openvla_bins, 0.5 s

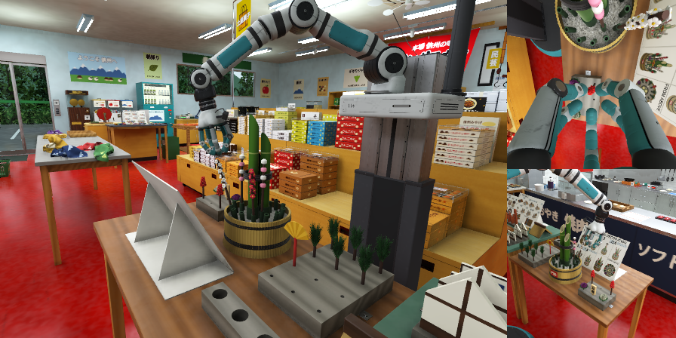R -125 -70 1018, 22 95 22, -94 15 32, 31, tips 0 -23 147, 22 -7 146, 14 19 146, -14 19 146, -22 -7 146. Base. Camera 1190, 2 -98 -22

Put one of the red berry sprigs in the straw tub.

127 171 137 128 128 128 49 128 128 128 128 128 128 128 128 128 128 128 128 128 128 128 128 128 128
